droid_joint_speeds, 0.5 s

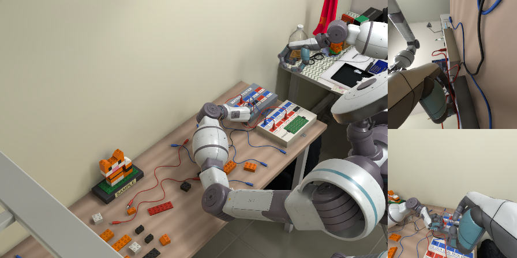R joints 103 91 -70 115 106 -47 30, 635 -398 273, 0 57 -82, 100 1 0, 6, tips 24 39 133, 26 77 135, 9 54 92. L joints 81 8 -56 69 110 -61 -140, 770 -281 49, 40 -80 -45, 87 49 -9, 0, tips 22 -45 133, 28 -69 137, 9 -56 78. Torso joints 422. Camera -244 1157 1560, 50 -54 -68, -74 -67 -1

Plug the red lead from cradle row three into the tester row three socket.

[0.00, 0.01, 0.00, 0.01, 0.00, 0.00, 0.00, 0.95, 0.000, 0.000, 0.000, 0.000, 0.000, 0.000, 0.000, 0.000, 0.000, 0.00, 0.01, 0.00, 0.04, -0.01, 0.01, 0.03, 0.97, -0.003, 0.042, 0.016, -0.009, -0.052, 0.019, -0.001, 0.005, 0.026, 0.000]
